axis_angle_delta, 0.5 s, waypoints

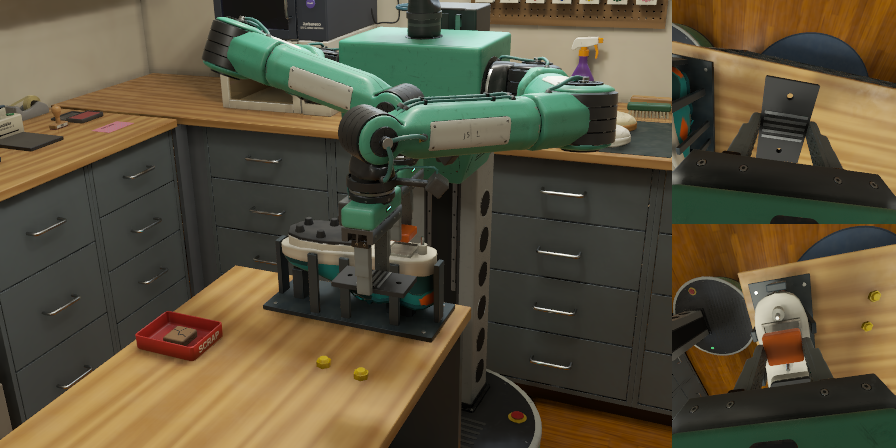R 504 153 1025, 0 1 -100, 100 9 0, 45. L 739 220 1049, 1 0 -100, 100 9 1, 57. Base. Camera 1653 691 1547, -80 -47 -37, -49 87 -4

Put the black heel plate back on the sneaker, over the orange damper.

right position: 0.0 0.0 -2.4; gripper: 4.0
left position: 0.0 0.0 0.0; gripper: 4.7
base: 0.0 0.0 0.0
